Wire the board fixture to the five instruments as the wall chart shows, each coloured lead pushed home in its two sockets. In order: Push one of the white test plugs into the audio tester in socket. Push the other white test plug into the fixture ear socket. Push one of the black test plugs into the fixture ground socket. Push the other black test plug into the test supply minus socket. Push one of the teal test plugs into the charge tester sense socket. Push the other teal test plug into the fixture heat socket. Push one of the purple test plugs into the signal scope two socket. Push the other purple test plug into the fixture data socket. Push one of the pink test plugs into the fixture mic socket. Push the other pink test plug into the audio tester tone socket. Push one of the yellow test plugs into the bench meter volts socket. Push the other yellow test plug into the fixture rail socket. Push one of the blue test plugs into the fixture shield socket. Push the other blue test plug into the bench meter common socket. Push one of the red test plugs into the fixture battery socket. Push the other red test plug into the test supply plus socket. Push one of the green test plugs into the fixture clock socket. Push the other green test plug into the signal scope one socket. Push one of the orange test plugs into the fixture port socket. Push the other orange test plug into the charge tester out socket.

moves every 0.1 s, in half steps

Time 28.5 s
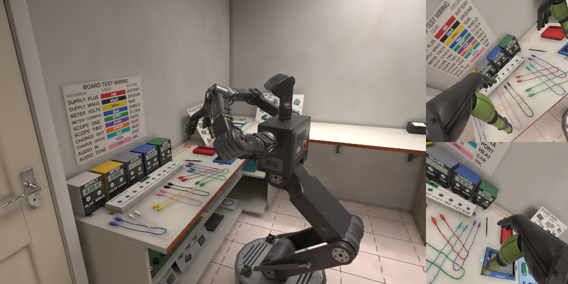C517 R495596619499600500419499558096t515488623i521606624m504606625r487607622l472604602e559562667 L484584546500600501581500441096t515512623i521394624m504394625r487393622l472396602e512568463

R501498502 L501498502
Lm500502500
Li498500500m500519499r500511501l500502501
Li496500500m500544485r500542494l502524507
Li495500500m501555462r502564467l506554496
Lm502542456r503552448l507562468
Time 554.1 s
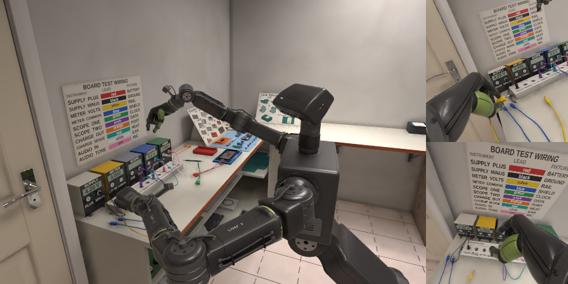C517 R430573540462586466422490562012t514528624i515567626m506544574r490540566l479539560e531574557 L418628473474577559571556457002t515465624i516442625m507455564r490457557l478458551e479599364

B504565451
B504562453
B504560455
B504558456
B503556458
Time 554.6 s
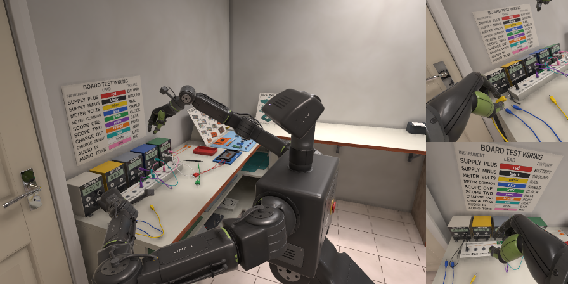C517 R432573536457586473435490575012t514528624i515567626m506544574r490540566l479539560e535574533 L409628471485577562562556445002t515465624i516442625m507455564r490457557l478458551e449599353

B503553460
B503549463
B502545466
B502541469
B502537472
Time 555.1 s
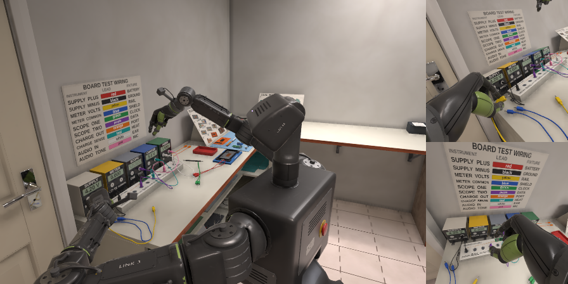C517 R433573531454586480446491583012t514528624i515567626m506544574r490540566l479539560e534574515 L401628471494577564554556437002t515465624i516442625m507455564r490457557l478458551e425599348

B501532475
B501528479
B501523483
B501518487
R504498502 Lt501493498 B500513490
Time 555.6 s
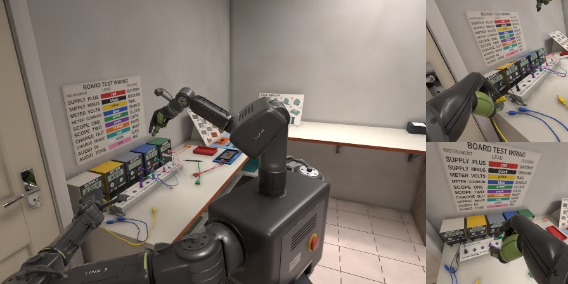C517 R433573529452586483452490587012t514528624i515567626m506544574r490540566l479539560e533574505 L396628471499577564549556433002t515465624i516442625m507455564r490457557l478458551e411599347

B500508494
hold
hold
hold
hold
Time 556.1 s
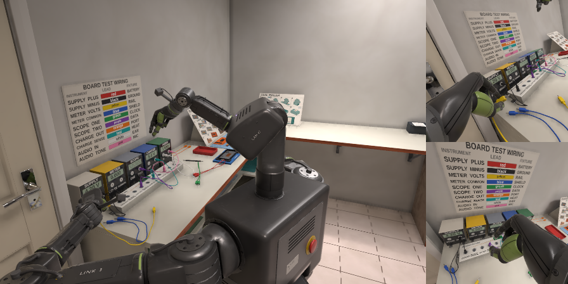C517 R433573529452586484453491588012t514528624i515567626m506544574r490540566l479539560e533574504 L396628471499577564548556433002t516465624i516442625m507455564r490457557l478458551e409599347

hold
hold
hold
hold
R504512495497508500500
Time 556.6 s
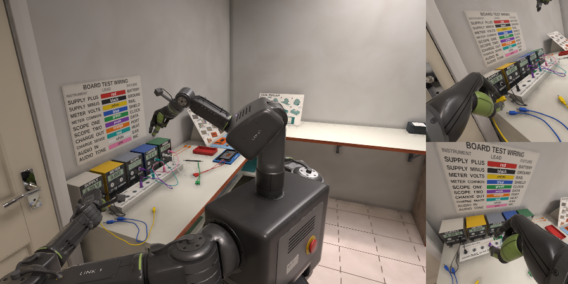C517 R433573529452586484454491588012t514528624i515567626m506544574r490540566l479539560e533574504 L396628471499577564548556433002t516465624i516442625m507455564r490457557l478458551e409599347

R503528488496520498500
R503548480495530496500
R502564476493538498500
R503574473494542499500
R503574473497542500500
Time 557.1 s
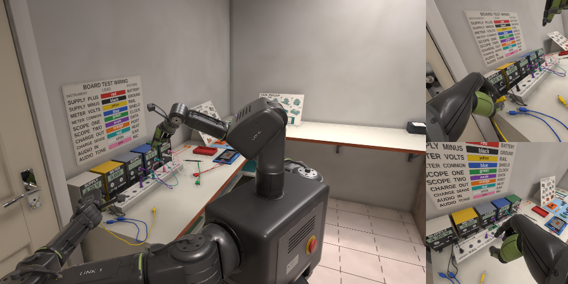C517 R433590524450586496485496599012t514528624i515567626m506544574r490540566l479539560e532580505 L396628471499577564548556433002t516465624i516442625m507455564r490457557l478458551e409599347

R502576472497542500500e480524493
R502576472498542501500
R503574470500542503500
R503576473501542504500
R502574476502542506500
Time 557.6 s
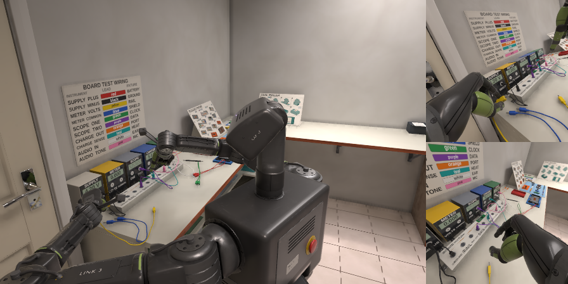C517 R433611517449585516524496597012t514528624i515567626m506544574r490540566l479539560e525588502 L396628471499577564548556433002t516465624i516442625m507455564r490457557l478458551e409599347

R502574476503542508500
R503572478504542509500e459534471
R503568478505542511500
R503564480505540511500
R501566482505538511500
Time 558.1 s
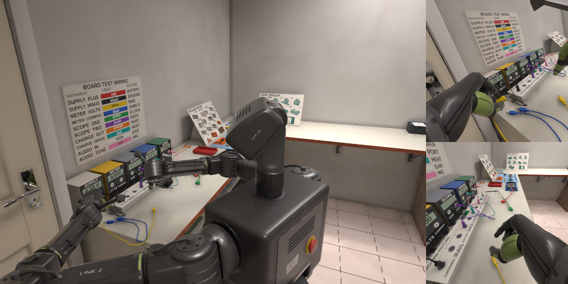C517 R433631512452579539560497580012t514528624i515567626m506544574r490540566l479539560e514599493 L396628471499577564548556433002t516465624i516442625m507455564r490457557l478458551e409599347

R502570486507536512500
R503570488505528511500
R503558490504516505500
R504538495
R504518499e498504497
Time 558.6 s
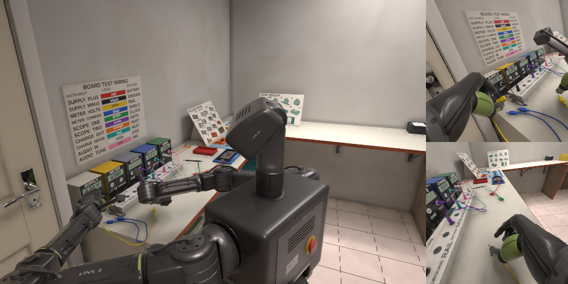C517 R433646510456574550573498568012t514528624i515567626m506544574r490540566l479539560e508610485 L396628471499577564548556433002t516465624i516442625m507455564r490457557l478458551e409599347

R503504500
hold
hold
hold
R506474498
R508450497
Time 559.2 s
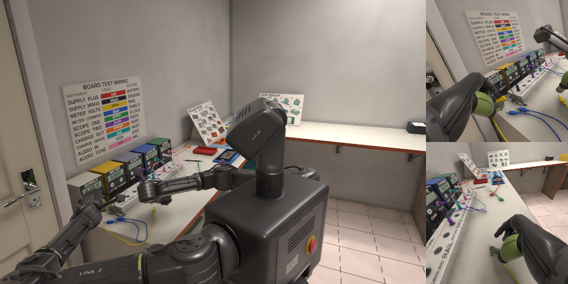C517 R433643510456574550573498568012t514528624i515567626m506544574r490540566l479539560e508609486 L396628471499577564548556433002t516465624i516442625m507455564r490457557l478458551e409599347

R497438512503494498500
R482440530506488491500 L503498500
R478454534510480483500
R478472528515470477500 L504498502
R480482530517466475500e507474510
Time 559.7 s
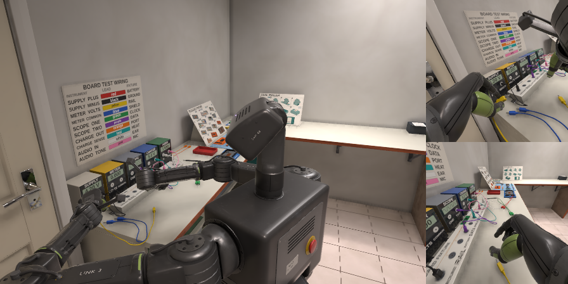C517 R428631517458577549557481580012t514528624i515567626m506544574r490540566l479539560e508601487 L396628471499577564548556433002t516465624i516442625m507455564r490457557l478458551e409600347

R479484533517466475500 L506498501
R478486534518468474500
R476488532518468474500 L503500500
R475490533517466475500
R473490537517466475500 L503498500
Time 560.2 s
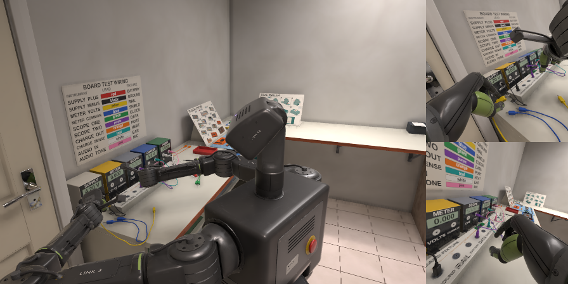C517 R421629527463579549523457587012t514528624i515567626m506544574r490540566l479539560e509596489 L396629472499577564548556433002t516465624i516442625m507455564r490457557l478458551e409600347

R474492539517466475500
R473494537518468474500 L504498502
R473494537518468474500e499488498
R472494536517466475500 L503498500
R474494536517466475500
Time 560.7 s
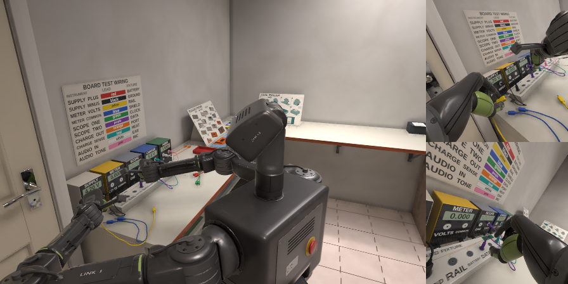C517 R413627537468580551483442580012t514528624i515567626m506544574r490540566l479539560e509593490 L396629472499577564548556433002t516465624i516442625m507455564r490457557l478458551e409600348

R475496533518468474500
R477498529518468474500 L504498502
R478498528518466474500 L504500502
R483496525517468475500
R486496518517468475500
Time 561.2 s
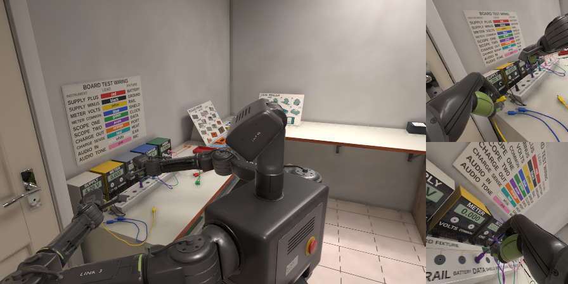C517 R407627546473579555446440559012t514528624i515567626m506544574r490540566l479539560e508593489 L397629472499577564548556433002t516465624i516442625m507455564r490457557l478458551e409601348

R490496510518468474500 L504498502
R498496504518468474500
R510492493517468473500e519472519
R520490480517470473500e533464528
R533490464517470473500e543458535
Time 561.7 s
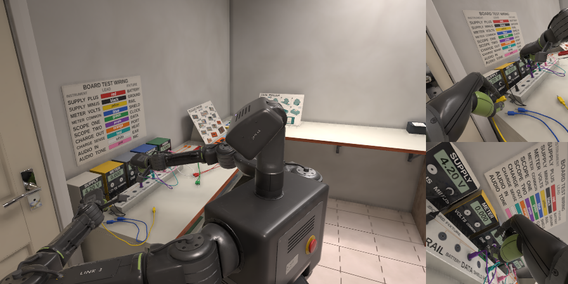C517 R408626544476576561418451529012t514528624i515567626m506544574r490540566l479539560e512588493 L397629473499577564548556433002t516465624i516442625m507455564r490457557l478458551e409600348

R542496449516470471500
R551494438515470469500
R558500430515470469500
R560506426515470469500
R560514426515470469500e536452508
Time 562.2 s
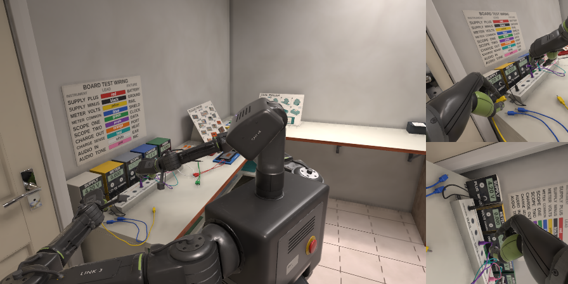C517 R422626526479572566403475496012t514528624i515567626m506544574r490540566l479539560e527575501 L397629473499577564548556433002t516465624i516442625m507455564r490457557l478458551e409601348

R556526431513472471500e524458502
R549538442510476473500
R532540462505486484500
R516534481
R508520494
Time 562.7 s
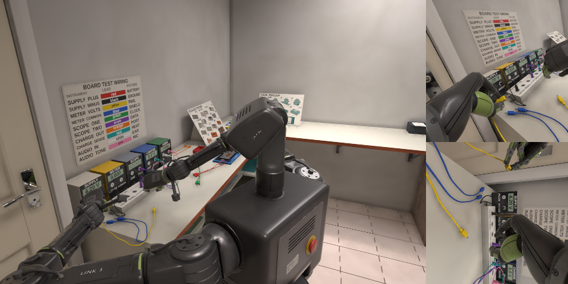C517 R430636515480570568402491481012t514528624i515567626m506544574r490540566l479539560e531571502 L397629473499577564548556433002t516465624i516442625m507455564r490457557l478458551e409600348

hold
R502496499500500500500
R502496499
hold
hold
R502510496
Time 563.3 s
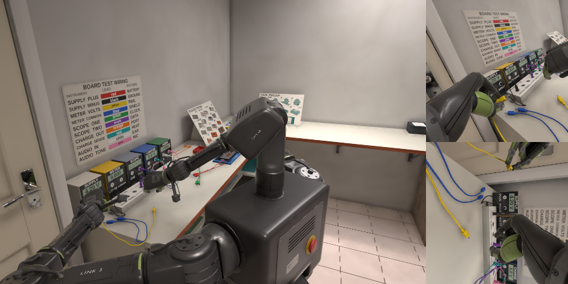C517 R430636515480571568402491481012t514528624i515567626m506544574r490540566l479539560e531572502 L397629473499577564548556433002t516465624i516442625m507455564r490457557l478458551e409600348

R503522490
R504536485503500500500
R503546480
R502550479504498502500
R503550483
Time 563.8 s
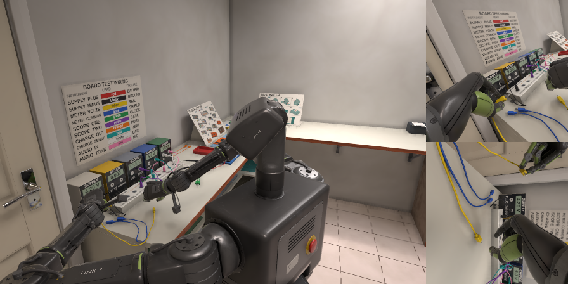C517 R430647510480569569402491480012t514528624i515567626m506544574r490540566l479539560e528580503 L397629472499577564548556433002t516465624i516442625m507455564r490457557l478458551e409600348

R503538490
R502522496
R503508500
hold
hold
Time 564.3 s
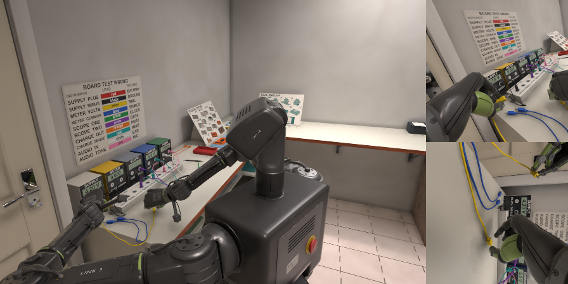C517 R430653509479569570402491480012t514528624i515567626m506544574r490540566l479539560e528585503 L397629473499577564548556433002t516465624i516442625m507455564r490457557l478458551e409600348

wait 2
R504500499
R504502499
R502504499
R502506499
R502506499
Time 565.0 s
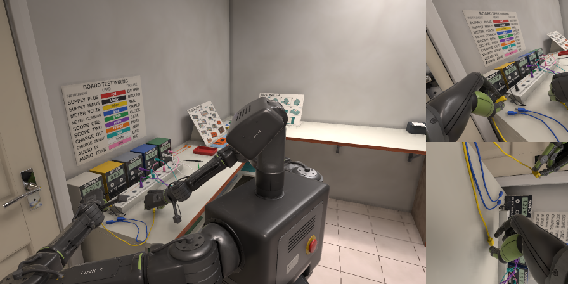C517 R430654509479569570402491480012t514528624i515567626m506544574r490540566l479539560e527587503 L397629472499577564548556433002t516465624i516442625m507455564r490457557l478458551e409600348

R503506500
R503508500
R503508500
R502506499
R503508500t502500501
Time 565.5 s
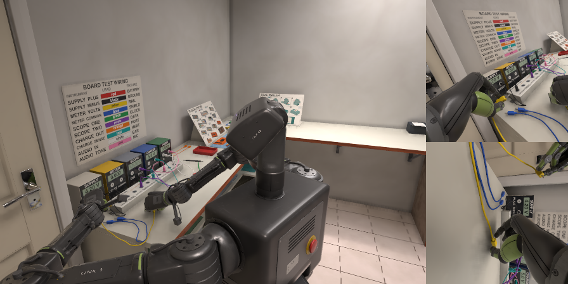C517 R430656509479568570402491480012t512528624i515567626m506544574r490540566l479539560e527588503 L397629472499577564548556433002t516465624i516442625m507455564r490457557l478458551e409600348

R503496500
Rt505501501
R501498502
Rt504501500
hold
hold
R503500500500500500500t504501500
hold
Rt504500500
Rt504500500
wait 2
Rt502505500i500494500
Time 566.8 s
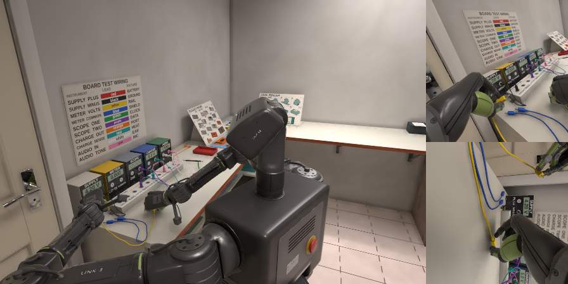C517 R430656509480568570402491480011t515529624i515567626m506544574r490540566l479539560e527588503 L397629473499577564548556433002t516465624i516442625m507455564r490457557l478458551e409600348

Rt501505500
Ri500494500
Rt501505500i501494500
Rt501505500i501494500
Rt501505500i501493500
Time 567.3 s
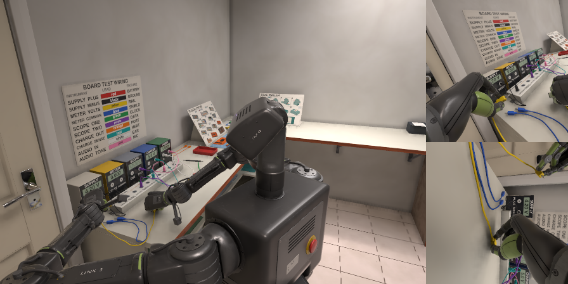C517 R430656509480568570402491480002t514534625i516559627m506544574r490540566l479539560e527588503 L397629472499577564548556433002t516465624i516442625m507455564r490457557l478458551e409600348

Rt501502499i500496499
Rt502508497i501490496m500500499r500501499l500500499
Rt503515495i503485494m500500497r500500497l500500497
Rt503514496i502487495l501500497
Rt502509497i501492497m500500497r500500497
